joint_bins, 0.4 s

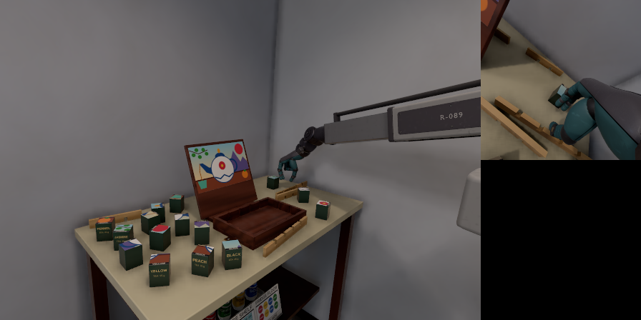R joints 0 77 251 21 -46 -35, 854 66 56, -1 0 -100, 90 43 -1, 32, tips 15 24 122, 23 71 123, 6 71 123, -9 32 78, -18 32 71. Torso joints 690. Base. Camera -120 710 390, 90 -38 -22, -38 -92 4

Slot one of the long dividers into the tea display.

143 131 147 137 120 111 87 128 128 128 128 128 128 128 128 128 128 128 128 128 128 128 128 128 128 128
